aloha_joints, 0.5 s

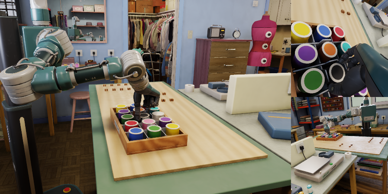R joints 113 134 -100 104 105 -77 -53, 211 -550 73, 0 0 -100, 93 38 0, 36, tips 15 12 124, 15 81 125, 7 44 66, -10 41 58, -22 41 52. Torso joints 689. Base. Camera -282 -1132 369, 63 72 -29, 76 -65 1
[1.974, 2.336, -1.748, 1.809, 1.831, -1.350, -0.924, 0.37, 0.015, 0.012, 0.124, 0.015, 0.081, 0.125, 0.007, 0.044, 0.066, -0.010, 0.041, 0.058, -0.022, 0.041, 0.052, 0.689, 0.000, 0.000, 0.000]

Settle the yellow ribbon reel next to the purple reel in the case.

[1.958, 2.160, -1.609, 1.504, 1.884, -1.506, -1.014, 0.41, 0.015, 0.008, 0.124, 0.015, 0.084, 0.125, 0.007, 0.043, 0.073, -0.010, 0.040, 0.065, -0.022, 0.040, 0.057, 0.689, 0.000, 0.000, 0.000]
